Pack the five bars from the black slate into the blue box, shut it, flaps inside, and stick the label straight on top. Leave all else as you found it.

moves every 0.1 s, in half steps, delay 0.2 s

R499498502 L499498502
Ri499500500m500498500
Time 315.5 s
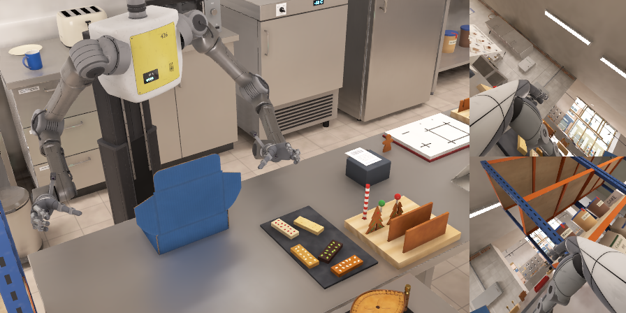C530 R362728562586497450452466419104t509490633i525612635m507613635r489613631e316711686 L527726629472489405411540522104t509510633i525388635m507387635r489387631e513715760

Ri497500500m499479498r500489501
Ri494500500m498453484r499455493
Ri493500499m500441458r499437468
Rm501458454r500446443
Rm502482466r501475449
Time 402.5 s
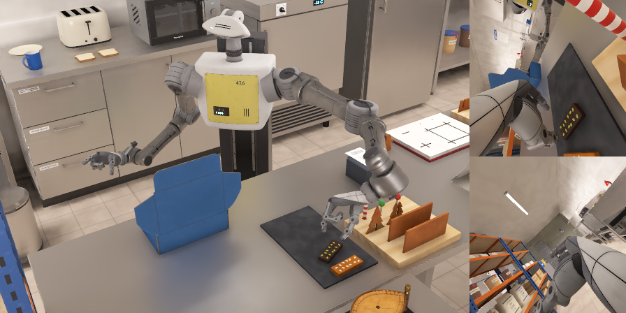C530 R342784725492497400406466508074t509490633i517612634m507548580r489544571e434768822 L565745553462581456578503438029t513481634i517417636m506453580r489457571e600694642

hold
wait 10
Le498492499
Le493482496
Re501500498 Le490470494
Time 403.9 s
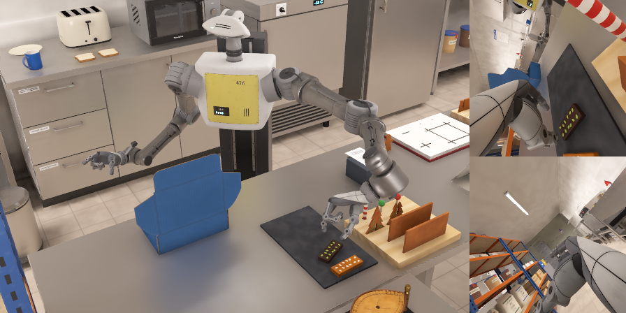C530 R342784726492497400406466508074t509490633i517612634m507548580r489544571e434768822 L565745553462582456578503438029t513481634i517417636m506453580r489457571e599694641

Le484470495
Le482476491
Le479470492
Le479476492
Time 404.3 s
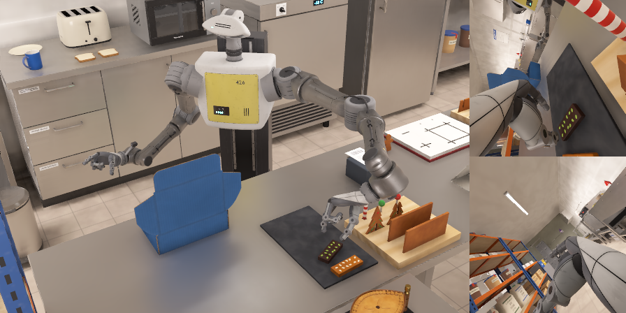C530 R342784726492497400406466508074t509490633i517612634m507548580r489544571e434768822 L565745553462582456578503438029t513481634i517417636m506453580r489457571e598689640

Le476480490
Le475482492
hold
hold
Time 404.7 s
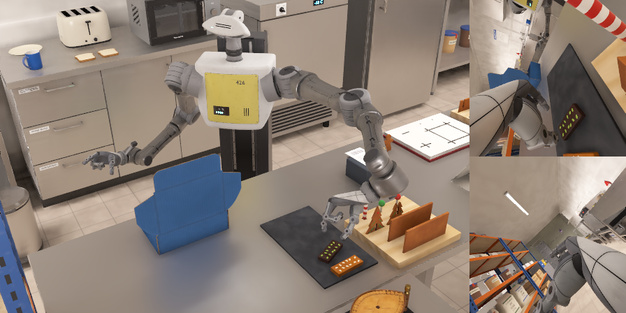C530 R342784726492497400406466508074t509490633i517612634m507548580r489544571e434768822 L565745553462582456579503438029t513481634i517417636m506453580r489457571e594683639

hold
L501498503
hold
hold
hold
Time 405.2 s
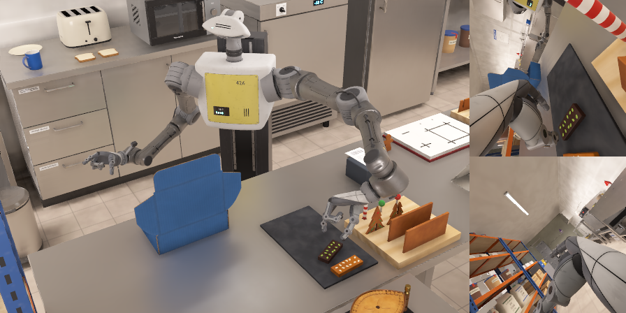C530 R342784726492497400406466508074t509490633i517612634m507548580r489544571e434768822 L565745553462582456578503438029t513481634i517417636m506453580r489457571e592682638

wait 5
L493532496
L489564491e482558487
Re498500499 L489568491e486560489
L494552494e489546491
Re502506501 L496528500e493526496
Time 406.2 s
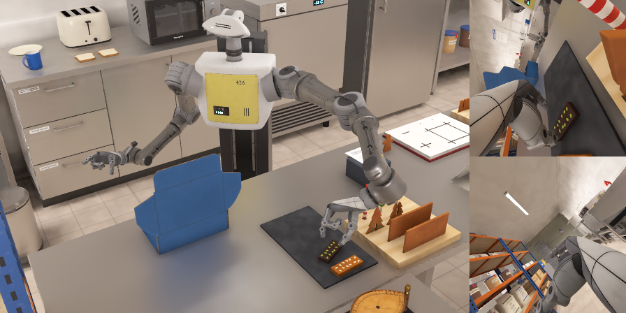C530 R342784726492497400406466508074t509490633i517612634m507548580r489544571e434767822 L564752552462582457578503438029t513481634i517417636m506453580r489457571e590688636

Le498508496
hold
Lt500498500i499502500
Lt501495500i500506500
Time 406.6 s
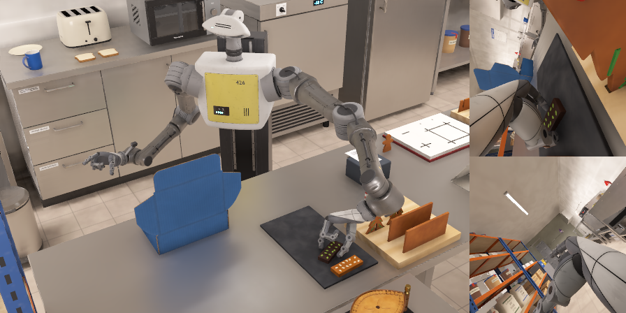C530 R342784726492497400406466508074t509490633i517612634m507548580r489544571e434768822 L563759551463582456578503438030t513481634i517417636m506453580r489457571e589695636

Lt502492500i500509500
Lt502490500i500506500
Lt501496500i500506500
Lt500501500i500502500
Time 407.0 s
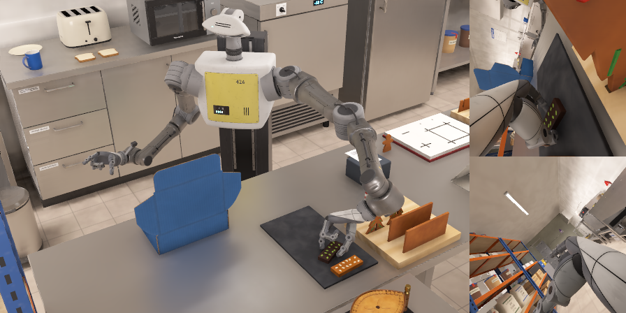C530 R342784726492497400406466508074t509490633i517612634m507548580r489544571e434767822 L563759550462582456578503438023t514477634i517422636m506453580r489457571e589695636

Lt500495499i501510498m500500499r500500499
Lt501486497i502516496m500500496r500500497
L501494503t501486497i502514496
L501468505t500491498i500507498m500500497r500500497
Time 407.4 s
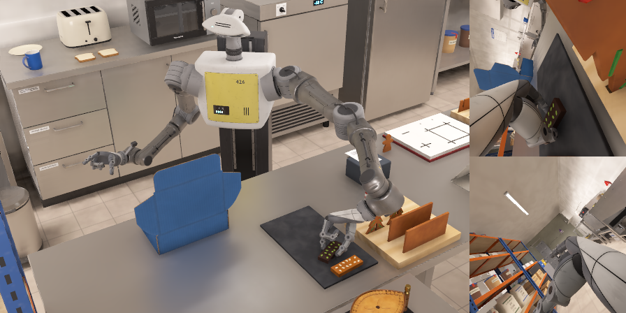C530 R342784726492497400406466508074t509490633i517612634m507548580r489544571e434767822 L563759550463582456578503438019t514475634i517426636m507453579r489457571e589695636

L502436508t500491498m500500497r500500497e532474520
L506410513t500491498i500508498m500500497r500500497e543468526
Re500502500 L510402515t500491498i501509498m500500497r500500497e541470525
L507434511499500502500t500491498m500500497r500499497
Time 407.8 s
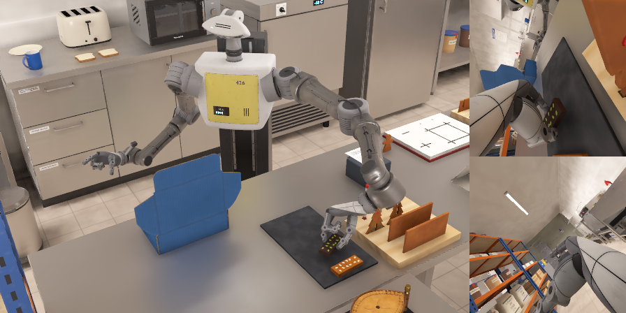C530 R342784725492497400406466508074t509490633i517612634m507548580r489544571e434768822 L564751551463582456579503438018t515474634i516426635m507453575r489457566e593691638

Lt501489498i502511498m500500497r500499497
Lt501487497i502513497m500500497r500499497
Lt501485496i502515496m500500497r500499498
Lt501483496i502517495m500499498
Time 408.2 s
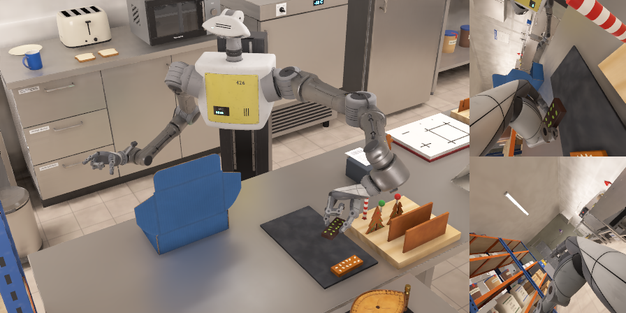C530 R342784726492497400406466508074t509490633i517612634m507548580r489544571e434768822 L565740553462582456579503438018t515474634i517427635m507453571r489456563e599687641

Lt501481495i502519494m500499498r500498499
L498496503t501481495m500499499
L498496503t501481495
Lt501481495i503518495
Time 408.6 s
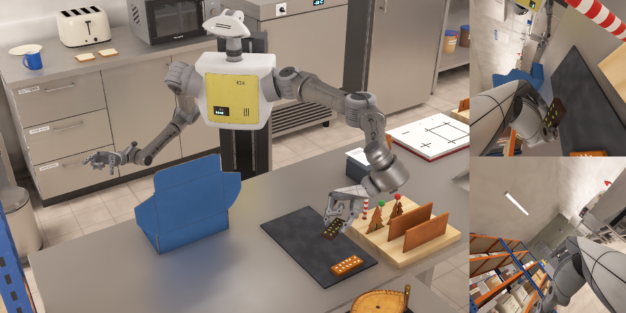C530 R342784726492497400406466508074t509490633i517612634m507548580r489544571e434768822 L565740553462581456579503438018t515474634i516427635m507452568r489454561e599687641

Lt501481495
Lt501481495
Lt501481495
Lt501481495
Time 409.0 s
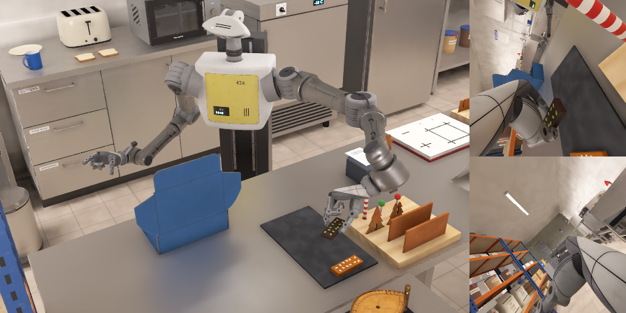C530 R342784726492497400406466508074t509490633i517612634m507548580r489544571e434768822 L565740553462581456579503438018t515474634i517427635m507452568r489454560e599687641

Lt501481495
Lt501481495
Lt501481495
Lt501481495
Lt501481495
Lt501481495
Lt501481495
Lt501481495
Lt501481495
Lt501481495
Lt501481495
Lt501481495
Lt501481495
Lt501481495
Lt501481495
Lt501481495
Lt501481495
Lt501481495
Lt501481495
Lt500481495
Lt500481495
Lt500481495
Lt500481495
Lt500481495
Lt500481495
Lt500481495
Lt500481495
Lt500481495
Lt500481495
Lt500481495
Lt500481495
Lt500481495
Lt500481495
Lt500481495
Lt500481495
Lt500481495
Lt500481495
Lt500481495
Lt500481495
Lt500481495
Lt500481495
Lt500481495
Lt500481495
Lt500481495
Lt500481495
Lt500481495
Lt500481495
Lt500481495
Lt500481495
Lt500481495
Lt500481495
Lt500481495
Lt500481495
Lt500481495
Lt500481495
Lt500481495
Lt500481495
Lt500481495
Lt500481495
Lt500481495
Lt500481495
Lt500481495
Lt500481495
Lt500481495
Lt500481495
Lt500481495
Lt500481495
Lt500481495
Lt500481495
Lt500481495
Lt500481495
Lt500481495
Lt500481495
Lt500481495
Lt500481495
Lt500481495
Lt500481495
Lt500481495
Lt500481495
Lt500481495
Lt500481495
Lt500481495
Lt500481495
Lt500481495
Lt500481495
Lt500481495
Lt500481495
Lt500481495
Lt500481495
Lt500481495
Lt500481495
Lt500481495
Lt500481495
Lt500481495
Lt500481495
Lt500481495
Lt500481495
Lt500481495
Lt500481495
Lt500481495
Lt500481495
Lt500481495
Lt500481495
Lt500481495
L491494504t500481495
L454484510499494497500t500481495e523494516
L419474518500486493500t500481495e537482525
L409472538501484494500t500481495
L415476556499484497500t500481495
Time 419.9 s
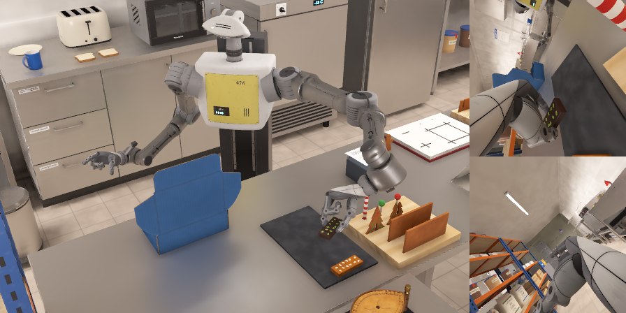C530 R342784725492497400406466508074t509490633i517612634m507548580r489544571e434768822 L561739553464582455580503440018t515474634i517427635m507452568r489454560e601686643

L426484572501482498500t499481495
L433490583503482499500t499481495e543464545
L436492590502482501500t499481495e539460547
L438494594502482501500t499481495e531460542
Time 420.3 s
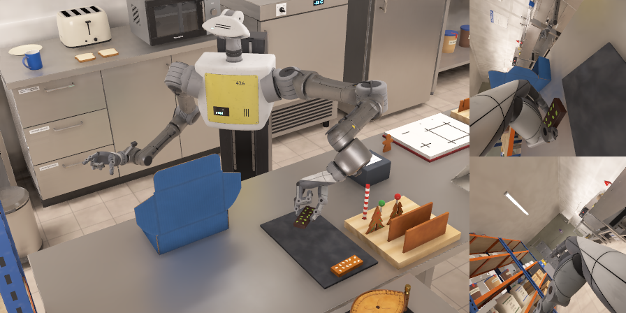C530 R342784726492497400406466508074t509490633i517612634m507548580r489544571e434768822 L543735564474584452587499451018t515474634i517427635m507452568r489454560e611680651

L439496596503482502500t499481495e522460537
L438496594503482502500t499481495
L439496592503482499500t499481495
L439496592503482499500t499481495
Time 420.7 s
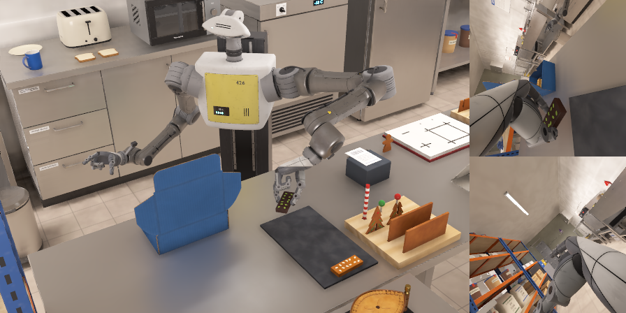C530 R342784726492497400406466508074t509490633i517612634m507548580r489544571e434768822 L530734583481585450593500464018t515474634i517427635m507452568r489454560e618671660

L435494587503482502500t499481495
L433496579503482502500t499481495
L430498561502482501500t499481495
L426498541502480501500t499481495
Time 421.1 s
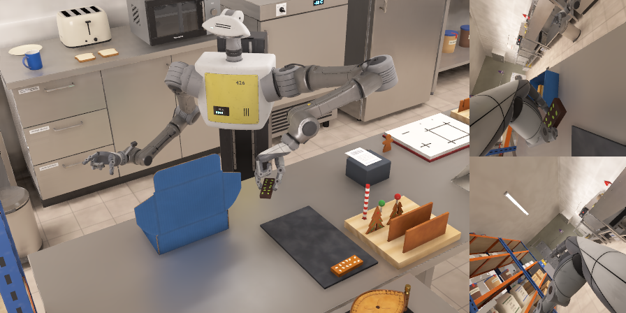C530 R342784726492497400406466508074t509490633i517612634m507548580r489544571e434768822 L516733603489586450597499478018t515474634i517427635m507452568r489454560e618665663

L421500522499474502500t499481495
L415500505495468501500t499481495
L411498485493466503500t499481495
L408500470493466503500t499481495
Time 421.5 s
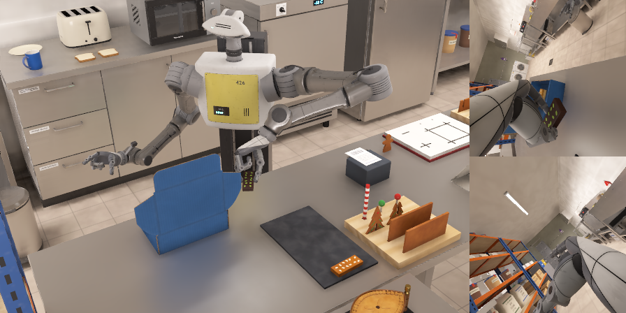C530 R342784726492497400406466508074t509490633i517612634m507548580r489544571e434768822 L501733613498586450600499494018t515474634i517427635m507452568r489454560e610671653

L404500458492466502500t499481495
L403502452492466502500t499481495e375516440
L404502451492466502500t499481495e368512452
L408506451491468499500t499481495
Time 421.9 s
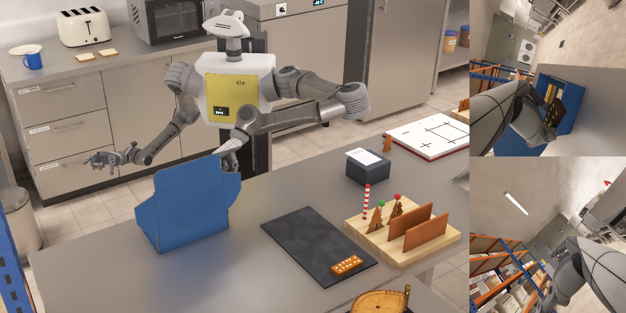C530 R342784726492497400406466508074t509490633i517612634m507548580r489544571e434768822 L481734607510584447598500520018t515474634i517427635m507452568r489454560e588679636

L423524458493474500500t499481495
L444548466496482500500t499481495
L468574471496490500500t499481495
L486588480t499481495
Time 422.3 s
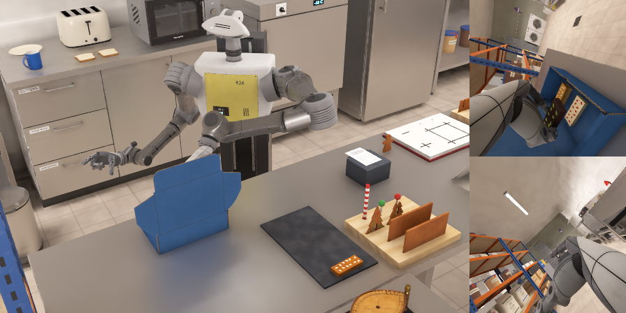C530 R342784726492497400406466508074t509490633i517612634m507548580r489544571e434768822 L461737596522582448591502542018t515474634i517427635m507452568r489454560e561682628

L497576489t499481495e488552497
Re500504500 L503550495t500485496i502513496e496530500
L504524500t500495499i501505499
Lt500501500i500499500
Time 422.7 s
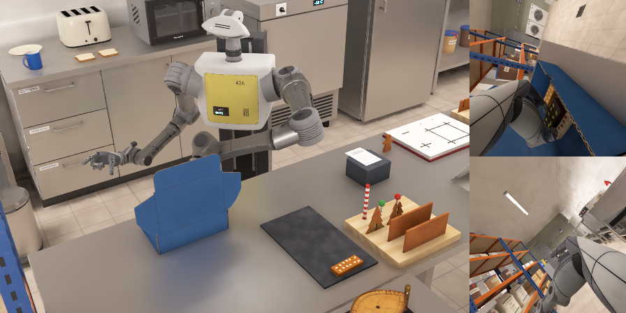C530 R342784726492497400406466508074t509490633i517612634m507548580r489544571e434768822 L456753592525581448588503547018t515474634i517427635m507452568r489454560e553695627

hold
Lt500501500i500499500
hold
Lt500503500i500497500
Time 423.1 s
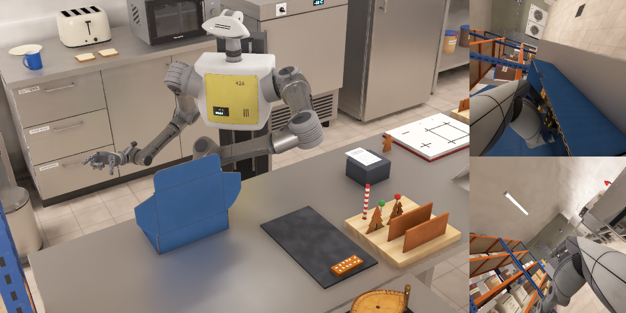C530 R342784726492497400406466508074t509490633i517612634m507548580r489544571e434768822 L456757592525581447589503546021t514475634i517425635m507452568r489454560e553697627

L502498501t500504500i500496500
Lm500500501
Lt500501500m500501506r500502505
Lr500501506
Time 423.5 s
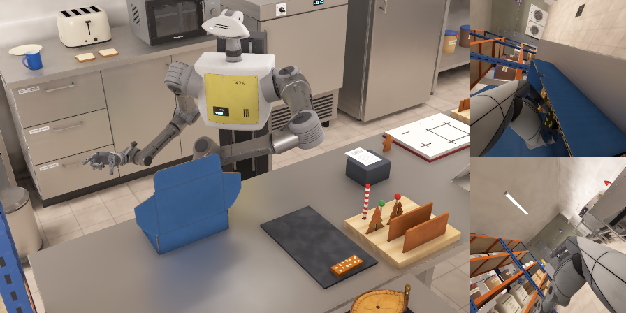C530 R342784726492497400406466508074t509490633i517612634m507548580r489544571e434768822 L456757592525581447589503546024t514478634i517423635m507452568r489454560e553697627

Li499499500m500500506r500501506
Lm500500506r500501506
Lm500500506
Lm500500502r500501503
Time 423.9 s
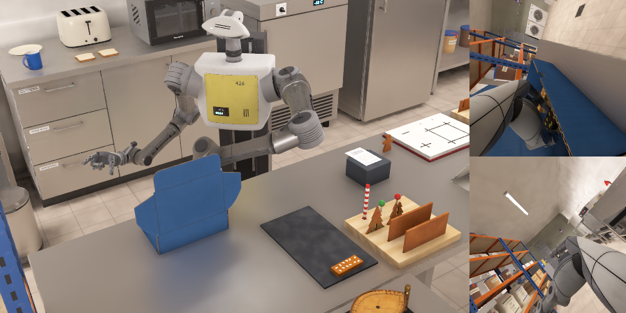C530 R342784726492497400406466508074t509490633i517612634m507548580r489544571e434768822 L456757592525581447589503546026t514479634i517421635m507453574r489455566e553697627

Lm500500502
Lr500500501
L504498500
L505500499m500500501
hold
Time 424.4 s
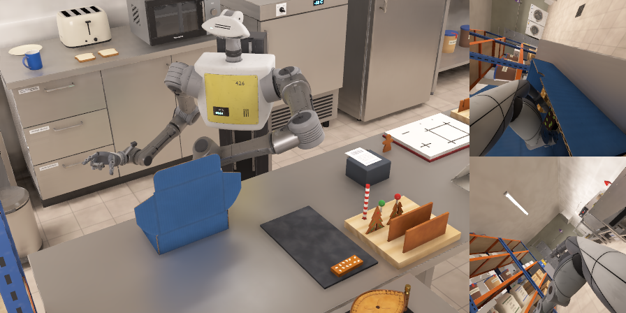C530 R342784726492497400406466508074t509490633i517612634m507548580r489544571e434768822 L456757592525581447589503546026t514479634i516420635m507453579r489456571e553697627

hold
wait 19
L502454501t499502500i500498500
L504410505
L514400516i500498500e514430504
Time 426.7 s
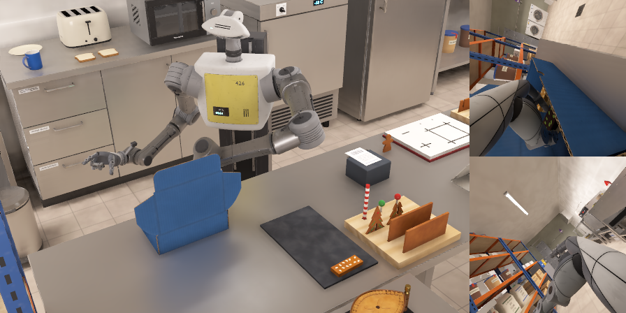C530 R342784726492497400406466508074t509490633i517612634m507548580r489544571e434768822 L456757591525581447589503546026t514479634i516420635m507453580r489456571e553697627

L529412525502498501500e526438507
L554442535507492504500e546460509
L577472540510484506500e558476512
L591488543513480506500
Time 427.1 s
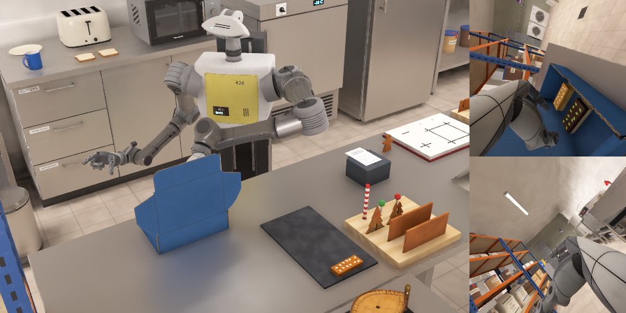C530 R342784726492497400406466508074t509490633i517612634m507548580r489544571e434768822 L459738594525581447588503547029t513481634i516418635m507453580r489456571e557684628

L594494546513480506500
L594496546513478506500
L595496544513478506500
L595498537513480506500e582486534
